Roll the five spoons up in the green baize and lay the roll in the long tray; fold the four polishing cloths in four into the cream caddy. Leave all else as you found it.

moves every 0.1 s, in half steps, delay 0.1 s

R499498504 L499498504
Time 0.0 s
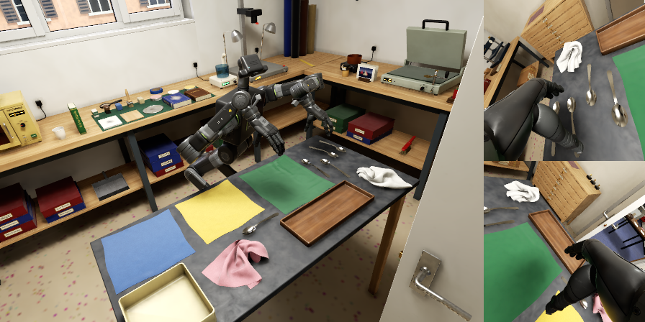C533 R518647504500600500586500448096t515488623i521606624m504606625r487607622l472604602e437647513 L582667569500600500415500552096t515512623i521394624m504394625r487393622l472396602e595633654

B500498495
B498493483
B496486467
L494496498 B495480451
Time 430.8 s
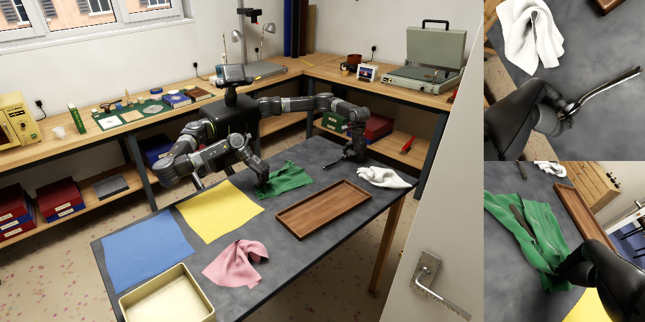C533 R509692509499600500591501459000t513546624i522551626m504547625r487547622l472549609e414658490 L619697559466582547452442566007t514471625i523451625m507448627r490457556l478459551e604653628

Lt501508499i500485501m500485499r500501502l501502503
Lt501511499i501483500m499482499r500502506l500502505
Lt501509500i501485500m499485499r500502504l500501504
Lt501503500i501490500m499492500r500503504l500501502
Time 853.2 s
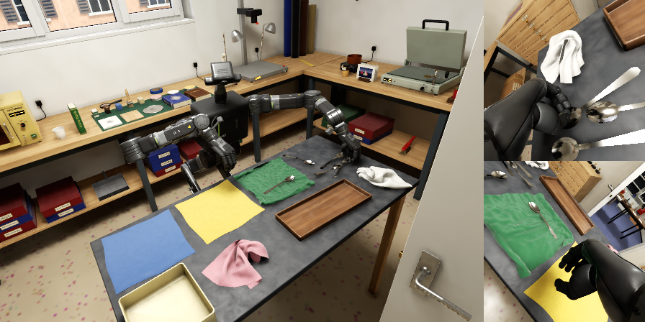C533 R473675520500600500583500444021t515529624i521564625m504565625r488565621l472566610e378643512 L618699551496600503423495563001t516457620i522440623m506440623r490460562l479460556e590654644

Lt501489497i500506499m500507498r500499499l500500499
Lt500500501i500499501m500500501r500500501l500500501
Lt499501502i500501501m500503501
Lt499503502i500501501
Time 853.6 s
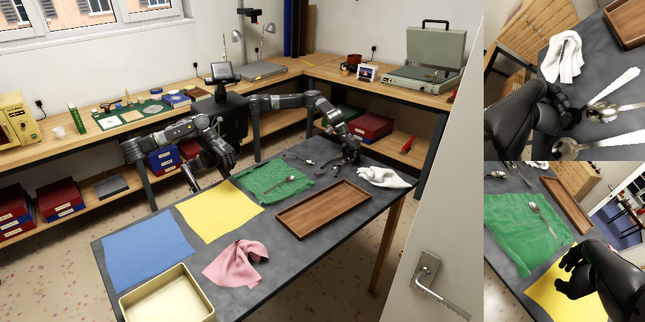C533 R473675520500600500583500444021t515529624i521564625m504565625r488565621l472566610e378643512 L618699551496600503423495563004t516459622i523438624m506441624r490460563l479461557e590654644

Li500504500m500505500
Lt500496500i500505500m500505500
Li500504500m500505500
Lt500497500i500505500m500505500
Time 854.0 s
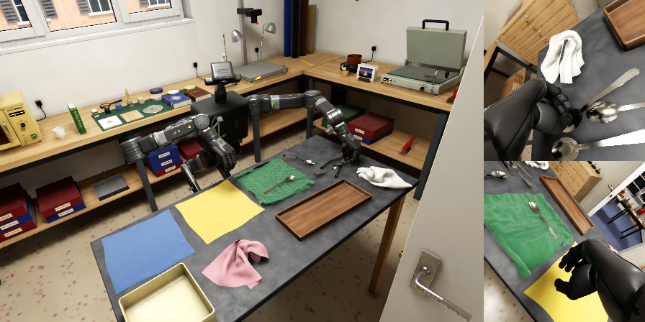C533 R473675520500600500583500444021t515529624i521564625m504565625r488565621l472566610e378643512 L618699551496600503423495563006t515462624i524440625m506444625r490460566l479461559e590654644

Lt500496500i500505500m500505500
Li500505500m500501500
Lt500501500i500505500
Lt500496498i500502499m500504498
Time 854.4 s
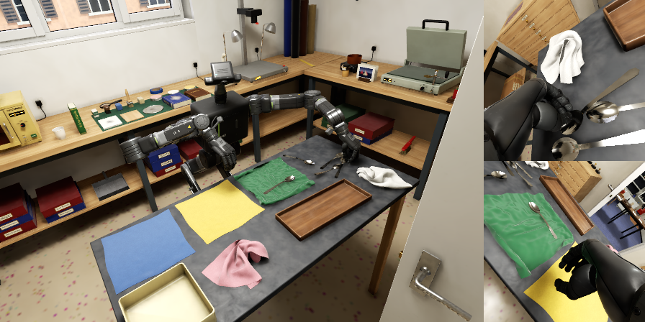C533 R473675520500600500583500444021t515529624i521564625m504565625r488565621l472566610e378643512 L618699551496600503423495563000t515459624i524446625m506448626r490460566l479461559e590654644

Lt501491497i499503498m499506497r500499498l500499498
Lt501489496i499503498m499507497r500500497l501500497
L499494502t501489497
L499490502t501490496i499504498r500500497l501500498
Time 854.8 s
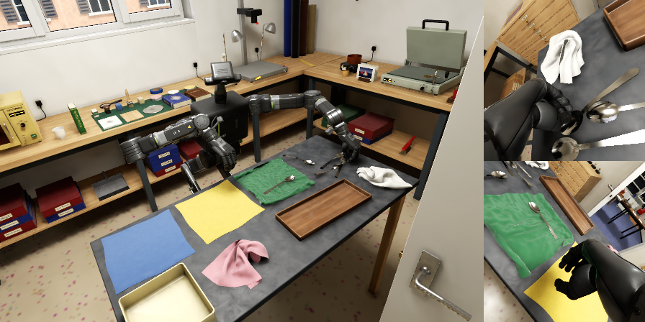C533 R473675520500600500583500444021t515529624i521564625m504565625r488565621l472566610e378643512 L618699551496600503423495563000t516457623i523448625m506450625r490460564l478461558e590654644

L500484500t501489496i499505498m500506497r500500497l500499498
L498478499499502497500t501488495l500499498
L498476499t501487495i499506498m500507496r500499497l500499498
L498476499t501486494m499508496l500499498
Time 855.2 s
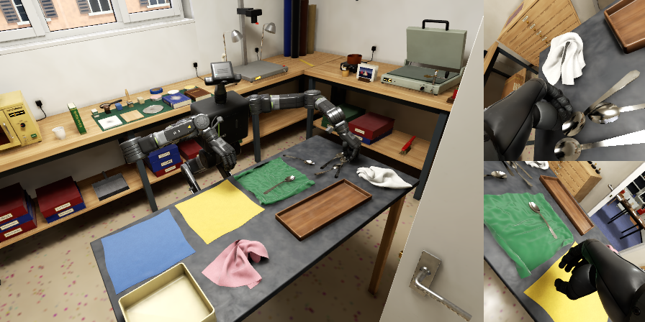C533 R473675520500600500583500444021t515529624i521564625m504565625r488565621l472566610e378643512 L618697551497600503423496564000t516456623i524448624m506450625r490460561l479460555e590654643

L500480500t501485494i498507498l500499498
L500486500498500499500t501484493i498507497r499499498l500499498
Lt501488495i498506498m499506497r499499497l500499498
L497496501t500497499i499501499m500502499l500499498
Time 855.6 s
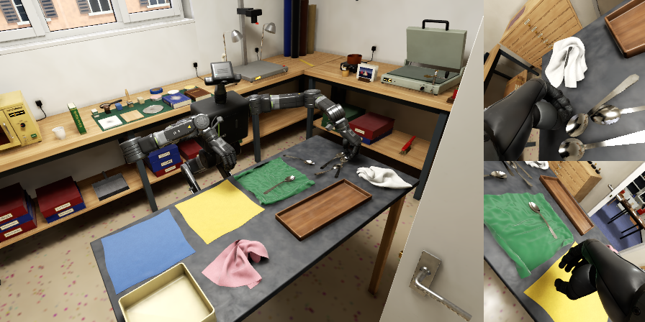C533 R473675520500600500583500444021t515529624i521564625m504565625r488565621l472566610e378643512 L619693550497600503423496564000t516455623i524448625m506451625r490459558l478459553e590653643

Lt500501500i500499500m500501500r500499499l500500499
Lr500499501l501501501
Lt500499499r500500502
L494496504500502500500t500500499m500499499
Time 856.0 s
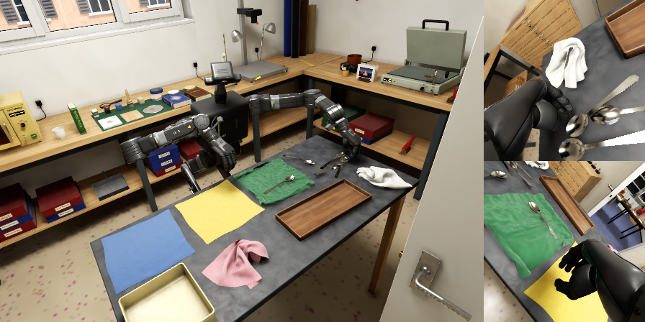C533 R473675520500600500583500444021t515529624i521564625m504565625r488565621l472566610e378643512 L618693550498600502423497564000t516457624i524446625m506450625r490458557l478458551e590653644

L488492508500504500500t499505500i500496500m500494500r500502503l500501502
L477488515499508497500t499511501i501492501m500488501r500501507l500501505
L465486519497512497500t499511501i500491500m501489500r500501506l500501504
L457488522497514497500
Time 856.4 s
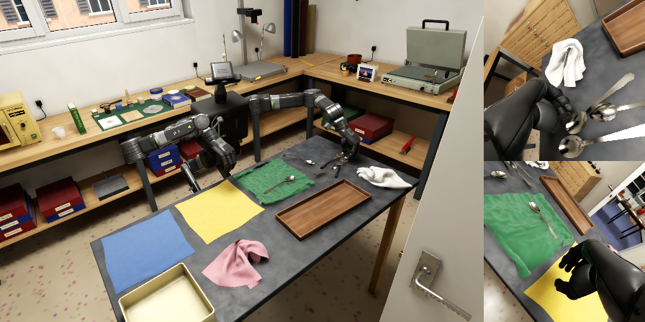C533 R473675520500600500583500444021t515529624i521564625m504565625r488565621l472566610e378643512 L616692551498600502425497566002t515461623i524443625m506445625r490459560l478460554e590653646

L457490522497516497500m500497500r500500502l500500502
L463498520498514499500r500500502
L468506516500512500500
L474512514500510500500l500500501
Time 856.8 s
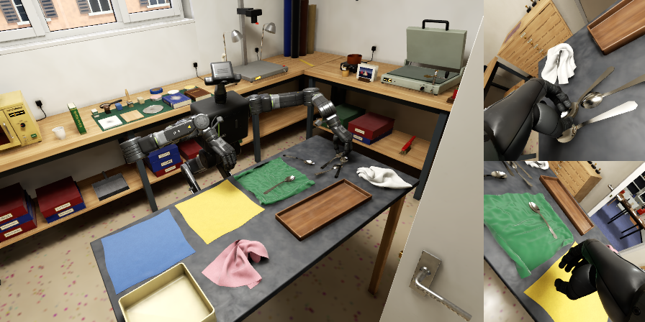C533 R473675520500600500583500444021t515529624i521564625m504565625r488565621l472566610e378643512 L609691556501600500432500573016t515469624i524437625m506437625r490460565l478460558e590653652

L477512510500510500500
L484508509
L489504507499504502500l501500501
L494502504
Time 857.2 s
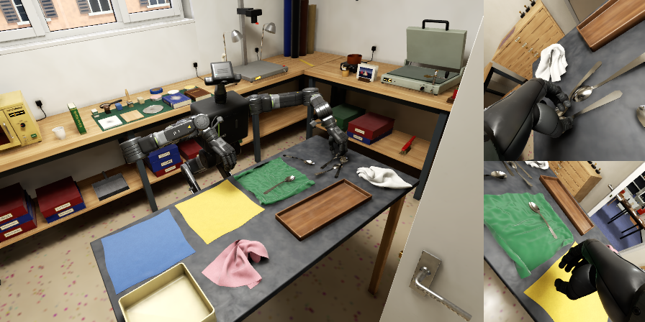C533 R473675520500600500583500444021t515529624i521564625m504565625r488565621l472566610e378643512 L604693558501600500436500577017t515469624i524437625m506437626r490460566l478460559e590654656

L495500502500502500500
hold
Ll500501500
hold
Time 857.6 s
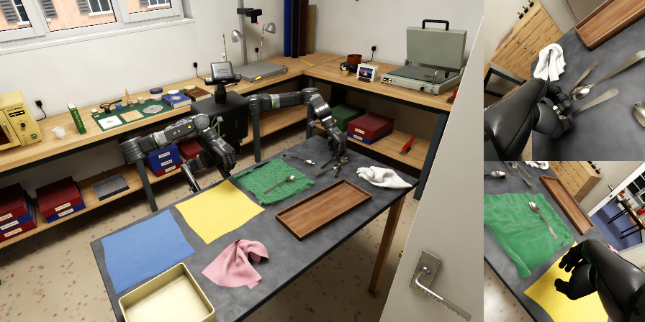C533 R473675520500600500583500444021t515529624i521564625m504565625r488565621l472566610e378643512 L604694558500600500437500578017t515469624i524437625m506437626r490460566l479460559e590655656

hold
L500498500
L500500500
L497504501
L497508501
L496510500
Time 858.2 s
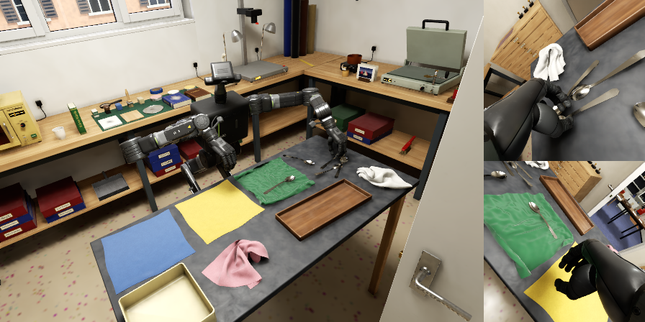C533 R473675520500600500583500444021t515529624i521564625m504565625r488565621l472566610e378643512 L604695558500600500437500578017t515469624i524437625m506437626r490460566l479461559e590655656

L496510499
L496510499500502500500
L497512501
L497510501e500496500
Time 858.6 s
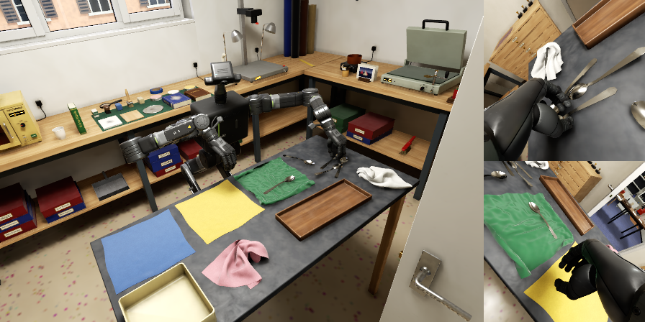C533 R473675520500600500583500444021t515529624i521564625m504565625r488565621l472566610e378643512 L603697558500600500438500578017t515469624i524437625m506437626r490460566l479461559e590655656

L497508501
L498504499
L497502501
hold
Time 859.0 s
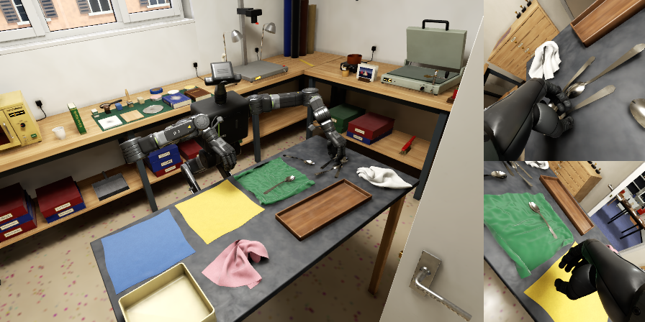C533 R473675520500600500583500444021t515529624i521564625m504565625r488565621l472566610e378643512 L603699557500600500438500579017t515469624i524437625m506437626r490460566l479461559e590655656

hold
hold
Lt500496501i500504501m500505500
hold
L500498500t500495500i500505500m500506500
